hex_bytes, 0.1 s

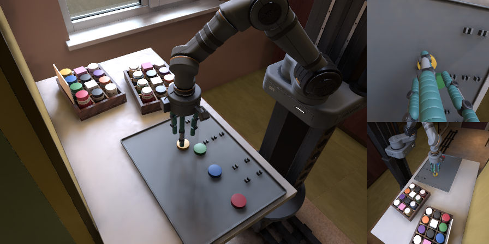R 11 719 639, 0 100 0, 11 0 99, 56. Camera 779, 1 72 70, 100 -2 0

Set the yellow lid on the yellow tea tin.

7FF7F880F800800800901
